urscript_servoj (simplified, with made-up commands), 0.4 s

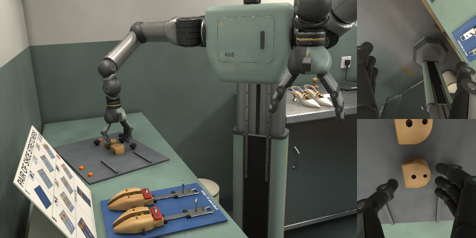R joints 87 118 -117 119 -64 -13 -63, 184 -551 920, 0 0 -100, -88 48 0, 60, tips 0 -40 145, 23 38 147, 0 38 147, -23 38 147. L joints 138 40 -130 110 -73 31 -118, 498 254 1208, 0 0 -100, 0 -100 0, 126, tips 0 76 145, 23 -74 147, 0 -74 147, -23 -74 147. Torso joints 851. Base. Camera 1325 353 1429, -85 -45 -29, -45 89 -4
right: servoj([1.5236, 2.0610, -2.0347, 2.0839, -1.1116, -0.2187, -1.1047])
right: rq_move(134)
right: set_thumb([0.000, -0.040, 0.145])
right: set_index([0.023, 0.038, 0.147])
right: set_middle([0.000, 0.038, 0.147])
right: set_ring([-0.023, 0.038, 0.147])
left: servoj([2.4082, 0.6991, -2.2622, 1.9166, -1.2775, 0.5420, -2.0633])
left: rq_move(0)
left: set_thumb([0.000, 0.076, 0.145])
left: set_index([0.023, -0.074, 0.147])
left: set_middle([0.000, -0.074, 0.147])
left: set_ring([-0.023, -0.074, 0.147])
set_torso([0.851])
set_base([0.000, 0.000, 0.0000])

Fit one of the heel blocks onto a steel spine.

right: servoj([1.5223, 2.0583, -2.0449, 2.0753, -1.0998, -0.2177, -1.1131])
right: rq_move(133)
right: set_middle([0.000, 0.039, 0.147])
right: set_ring([-0.023, 0.039, 0.147])
left: servoj([2.4086, 0.6993, -2.2618, 1.9177, -1.2776, 0.5415, -2.0624])
set_base([0.000, 0.000, 0.0004])
